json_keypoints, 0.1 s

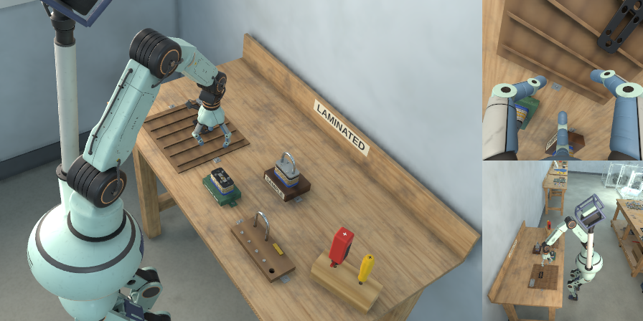R 375 267 73, 0 -1 -100, 97 23 0, 84, tips 0 -37 146, 49 28 147, -49 28 147. Base. Camera -16 -995 1317, 26 65 -71, 94 -33 5
{"arm": {"points": [375.1, 267.9, 193.0, 324.1, 255.2, 73.1, 425.6, 279.0, 72.8], "thumb": [0.0, -37.3, 146.4], "index": [49.1, 28.0, 146.7], "middle": [-48.9, 28.2, 146.5]}, "base": [0.0, 0.0, 0.000]}

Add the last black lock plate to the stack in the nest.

{"arm": {"points": [377.8, 317.1, 185.4, 327.2, 305.2, 65.4, 428.3, 329.0, 65.4], "thumb": [0.0, -36.8, 146.4], "index": [48.8, 27.9, 146.7], "middle": [-48.7, 27.9, 146.5]}}
